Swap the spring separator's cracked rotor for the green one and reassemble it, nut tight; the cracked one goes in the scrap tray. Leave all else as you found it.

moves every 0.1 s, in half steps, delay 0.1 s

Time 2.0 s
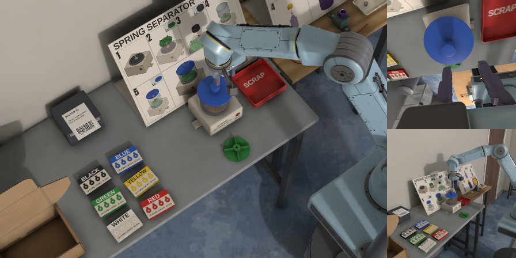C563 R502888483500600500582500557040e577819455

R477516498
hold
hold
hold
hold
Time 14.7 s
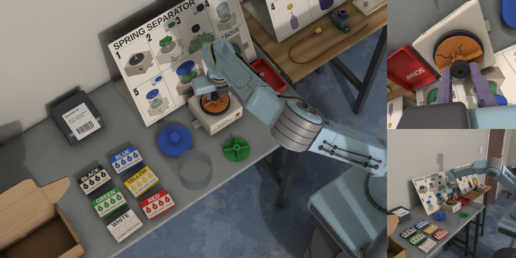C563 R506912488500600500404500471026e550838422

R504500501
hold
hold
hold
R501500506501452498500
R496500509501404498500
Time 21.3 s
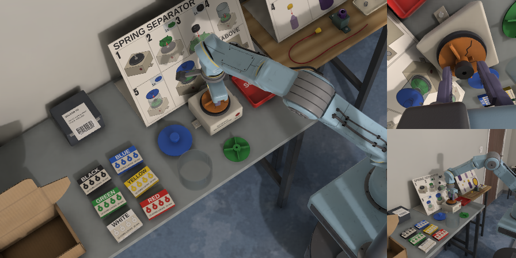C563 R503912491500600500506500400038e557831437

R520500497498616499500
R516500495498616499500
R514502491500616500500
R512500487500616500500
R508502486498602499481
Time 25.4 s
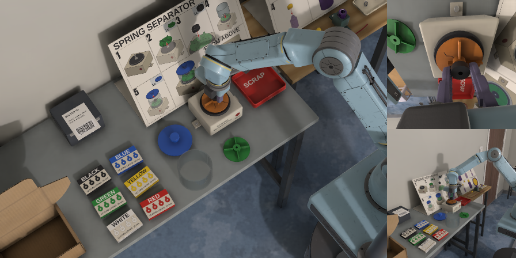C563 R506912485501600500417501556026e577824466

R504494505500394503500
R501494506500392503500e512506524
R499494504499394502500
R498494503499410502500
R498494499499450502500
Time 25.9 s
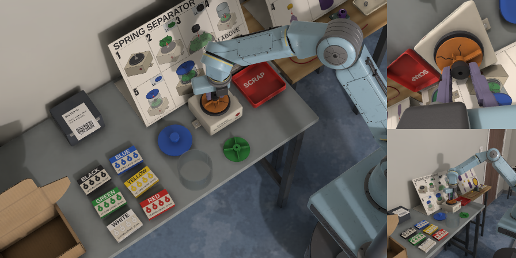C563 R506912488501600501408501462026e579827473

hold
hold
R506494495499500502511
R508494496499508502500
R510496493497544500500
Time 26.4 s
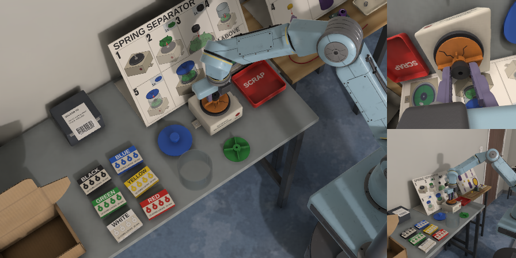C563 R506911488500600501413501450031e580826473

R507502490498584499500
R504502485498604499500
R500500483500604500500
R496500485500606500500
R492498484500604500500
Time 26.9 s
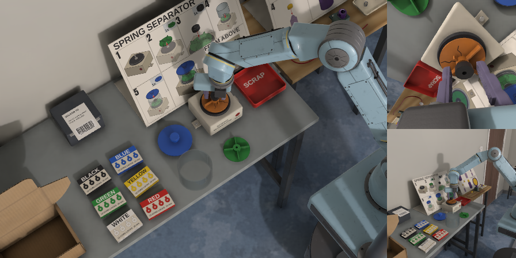C563 R508911485500600500404500528038e578823466

R490502487498608499500
R488502489498610499500
R484500491498610499500
R482498494500610500500
R481500498501612498500
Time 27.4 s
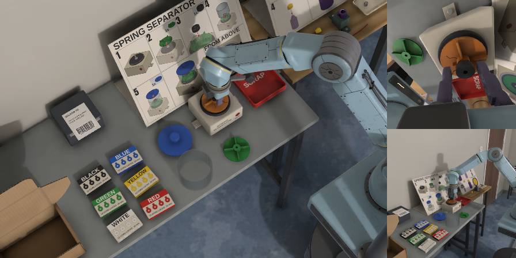C563 R504911482500600499474501596038e573823457

R483500502498612499500
R484502505498614499500
R486502509498616499500
R484500511498616499500
R488500516498616499500
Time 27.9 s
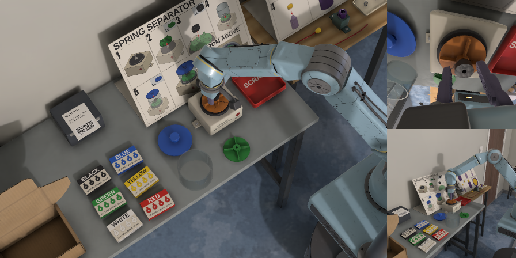C563 R500911483500600500571500570038e566825450

R492500517498618499500
R498502519498616499500
R500502520500614500500
R504500518498618499500
R508500516498616499500
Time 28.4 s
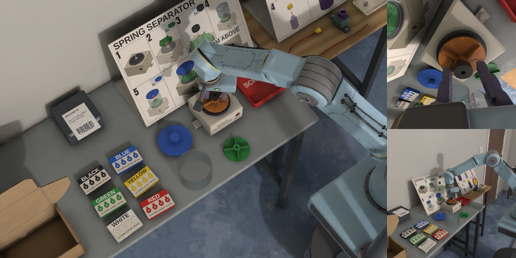C563 R499911488499600500595501469038e561828445

R511502516498616499500
R514502511498614499500
R518500509498616499500
R518500506501618498500
R517500500500614500500
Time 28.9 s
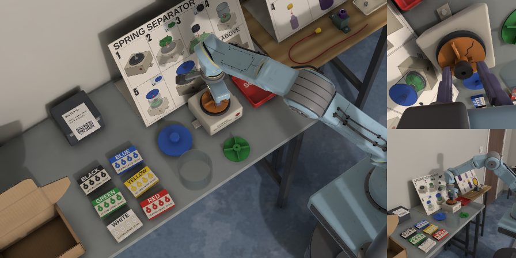C563 R502911491500600500517500401038e557831437

R518502496498616499500
R518500496498614499500
R514502491498616499500e476524449
R512500487500616500500e475526446
R508502486501600498481e479526454
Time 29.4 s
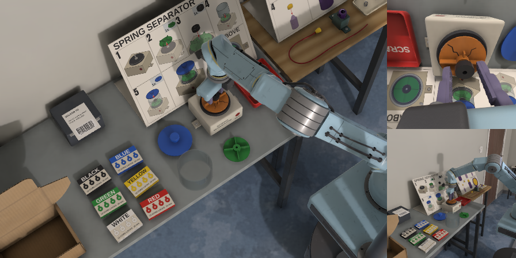C563 R507911489500600500421500439038e551836425

R499500492500560500500e483522470
R492500494
R497500500
hold
hold
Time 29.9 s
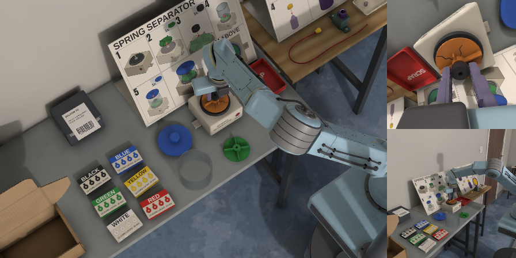C563 R506911487500600500404500472026e549839421

hold
R502500501501500498490
hold
hold
R500500507500450500500
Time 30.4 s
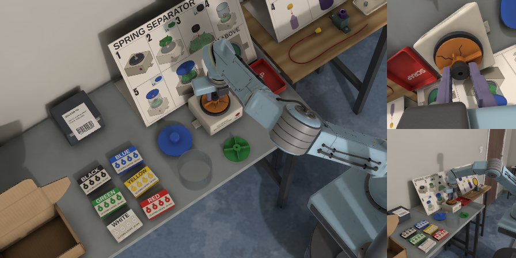C563 R506911487500600500404500472026e549839421

R496500512501402498500
R493500512503382500500
R490500510502382501500
R490500507502384501500
R488498503502380501500
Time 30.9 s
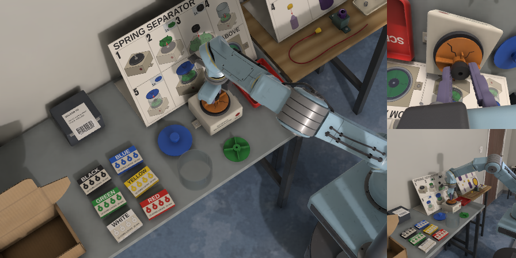C563 R504911489500600500470500404026e555832431

R487498500502380501500
R487498498502382501500
R489498494502382501500
R490498493502384501500
R493498490502384501500
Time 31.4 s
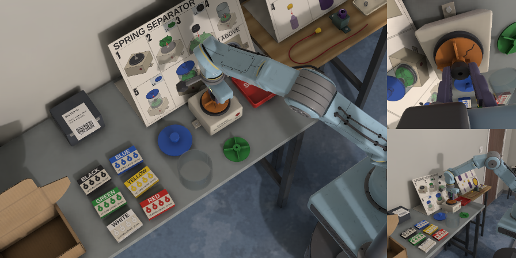C563 R501911489500600500572500431026e559829441

R494498488502386501500
R497498488500384503500
R499498484500384503500
R502496487500384503500
R505496486500384503500
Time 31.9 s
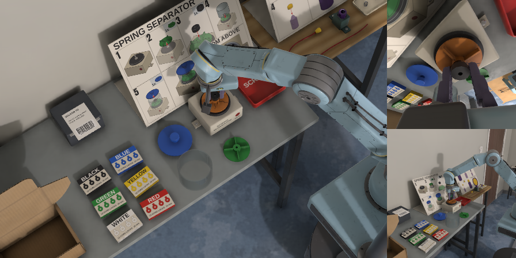C563 R500911485501600500595499531026e564826448

R507496488500384503500
R510496487500384503500
R512496491500384503500
R513496492500384503500
R514496495499386502500
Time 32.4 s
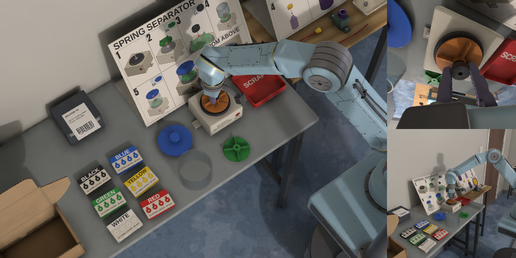C563 R503911483500600500517500599026e570824455

R512496497499388502500
R513496500500390503500e522496521
R512496501500390503500e519498522
R510494503500388500500
R508494506500388500500
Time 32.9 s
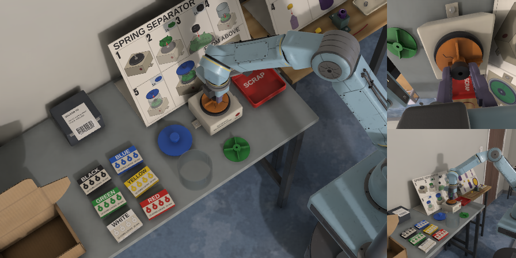C563 R506912485501600500423500564026e575824463

R505494506500390503500
R505494506500392503500
R502494507500394503500
R500494507500394503500
R499494504499412502500
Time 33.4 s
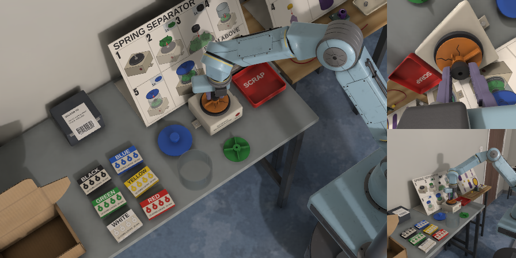C563 R506912488501600501405501470026e579826471

R500494500499450502500
hold
hold
R505494496499500502512
R510494497499508502500
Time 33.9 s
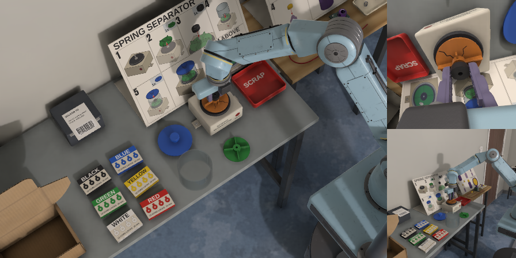C563 R506911488501600501413501450028e579827473

R509496494499544502500
R507502490498584499500
R502502484498602499500
R500500483498604499500
R496500485498604499500
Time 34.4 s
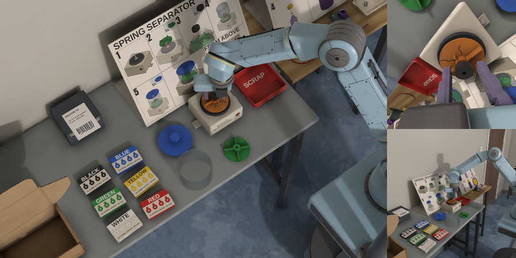C563 R508911485500600500402500519038e579824467

R494500485500606500500
R490500487500608500500
R487500488498608499500
R486500492498610499500
R484500495500610497500
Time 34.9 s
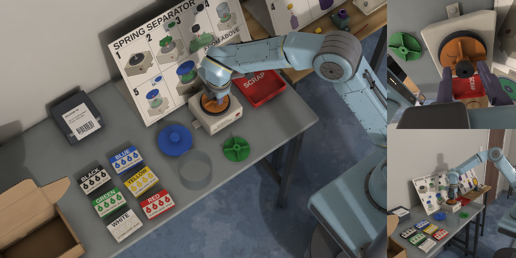C563 R505911482500600499464501593038e574823458

R481500498501610498500
R482502501498614499500
R484500505498616499500
R486500509498616499500
R484502511500616500500
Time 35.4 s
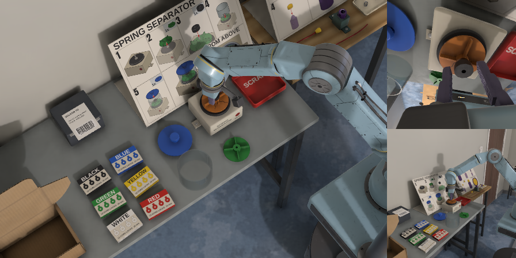C563 R500911483500600500563500577038e567825451

R488502516500616500500
R491500518498616499500
R498500519498616499500
R501502518498616499500
R504500518498618499500
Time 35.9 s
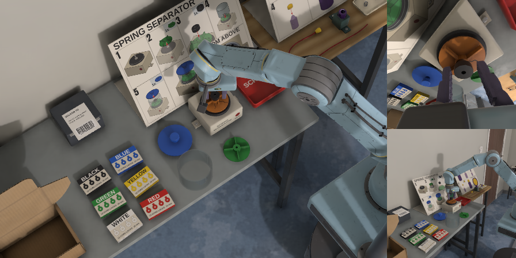C563 R499911487500600500598500480038e562828445

R507502518498616499500
R512500514498616499500
R516500512498616499500
R517500510500616500500
R518502506500616500500e480512460
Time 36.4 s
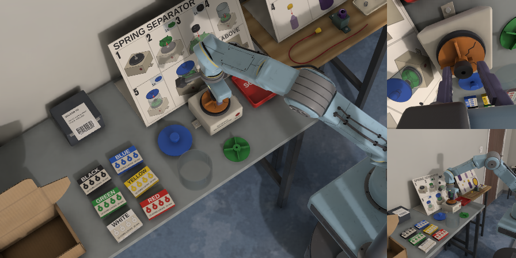C563 R502911491500600500527500404038e557830438

R517500500498616499500e480514457
R518502496498616499500
R518502493498616499500
R514500491500616500500
R511500488501614498500
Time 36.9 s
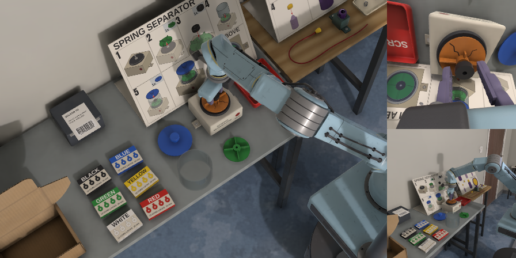C563 R506911489500600500428500431038e552835427

R508500486500602497481
R498502489500558500500
R494502495e488518486
Re492512494
hold
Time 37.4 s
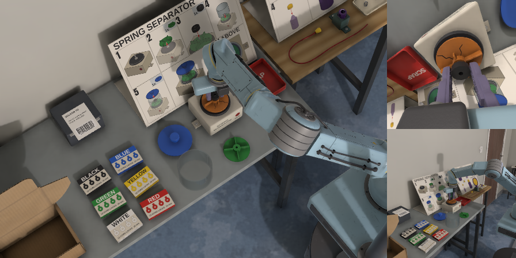C563 R506911487500600500404500472027e548840420

hold
hold
R502500501500500500490
hold
hold
R498500506500452500500
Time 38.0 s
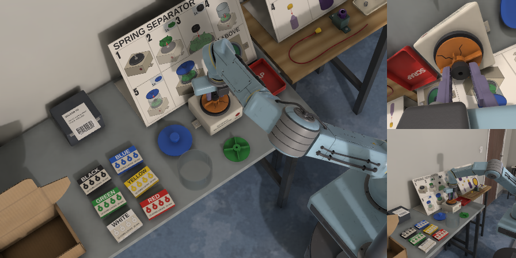C563 R506911487500600500404500472026e548840420

R496500509500404500500
R493500510500384500500
R491500508502382501500
R489498504502382501500
R488498503502382501500
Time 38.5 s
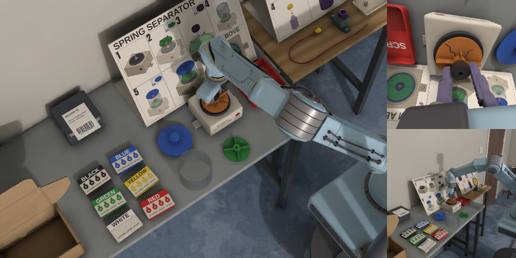C563 R504911489500600500461500408026e554833431

R488498499502382501500
R490498497502384501500
R489498494502384501500
R492498491502380501500
R493498490502382501500
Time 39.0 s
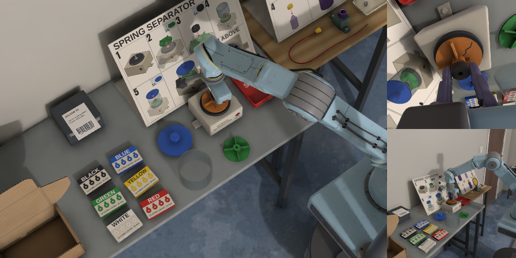C563 R501911489500600500563500423026e559829440

R494498488502382501500
R498498486502382501500
R501496486502382504500
R502496487500382503500
R505496486500384503500
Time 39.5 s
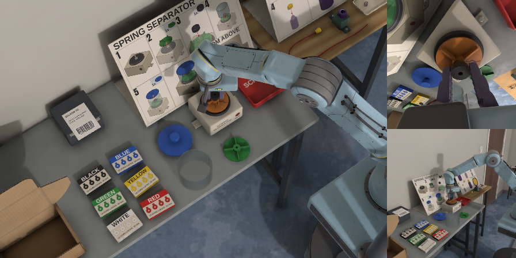C563 R500911486501600500598499521026e564826447

R508496489500384503500
R510496490500384503500
R512496491500384503500
R512496494500384503500
R512496497500386503500
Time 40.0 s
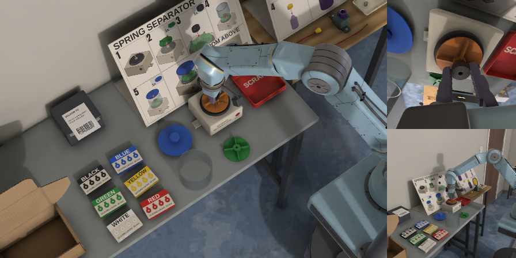C563 R502911483500600500527500596026e570824455

R511496498500388503500
R512496501502390501500
R510496503502390501500
R509496504500390503500e518498523
R508494506500388503500
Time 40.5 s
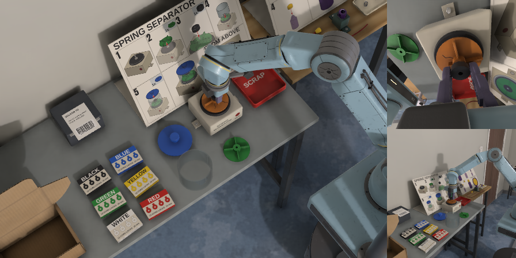C563 R505911485501600500430500572026e575823462

R505494506500390503500
R502492507500392503500
R500494507500396500500
R500496507500394500500
R498496506499410502500
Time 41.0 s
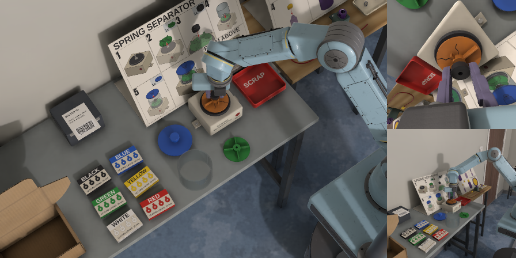C563 R506910488501600501402501480026e579825470

R499498502497450500500
R500500497498486499500
hold
hold
hold
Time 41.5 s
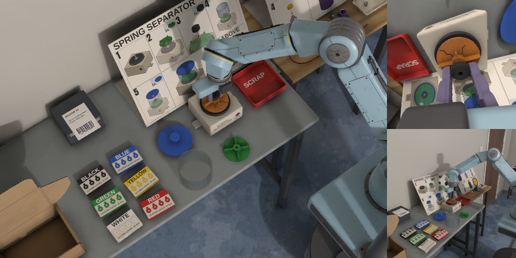C563 R506909488500600500413500450026e580826472

R508482496500504500500
R522464491500508500500
R552470477500522500500
R582494461498536499500
R598522456498542499500
